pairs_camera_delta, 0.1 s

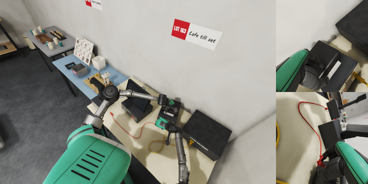R 176 269 999, 14 28 95, -89 -39 24, 4, tips 15 34 124, 16 61 125, 7 45 63, -10 43 56, -22 42 51. L 238 143 978, -2 69 72, -73 48 -48, 15, tips 15 -26 125, 15 -68 125, 7 -43 74, -10 -40 66, -21 -39 60. Base. Camera 963, 2 -68 -74

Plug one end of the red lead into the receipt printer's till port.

R: position x=+1 y=-2 z=+1 grip=-4 thumb thumb_x=+2 thumb_y=+14 thumb_z=-5 index index_x=+2 index_y=-13 index_z=-4 middle middle_x=+0 middle_y=+0 middle_z=+0 ring ring_x=+0 ring_y=+0 ring_z=+0 little little_x=+0 little_y=+0 little_z=+0 | L: position x=+0 y=+2 z=+2 rotation rx=-0.1 ry=-0.1 rz=+0.1 grip=+1 thumb thumb_x=+0 thumb_y=+0 thumb_z=+0 index index_x=+0 index_y=-1 index_z=+0 middle middle_x=+0 middle_y=+0 middle_z=+0 ring ring_x=+0 ring_y=+0 ring_z=+0 little little_x=-1 little_y=+0 little_z=+0 | base forward=+0 left=+0 turn_left=+0.0
